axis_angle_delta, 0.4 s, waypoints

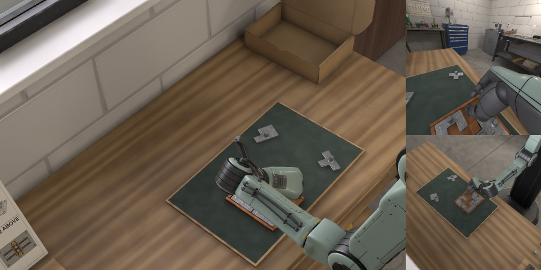R 515 -169 72, 32 -38 -87, -76 -65 0, 11, tips 19 35 149, 21 77 150, 8 53 85, -14 48 76. Base. Camera -140 700 1479, 49 -45 -74, -71 -70 -5

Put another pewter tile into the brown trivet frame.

position: -2.3 -16.2 -0.4; rotation: -0.49 -0.38 0.78 4.0; gripper: 1.1; thumb: 0.0 0.0 0.0; index: 0.0 0.0 0.0; middle: 0.0 0.0 0.5; ring: 0.0 0.0 0.4
base: 0.0 0.0 0.0
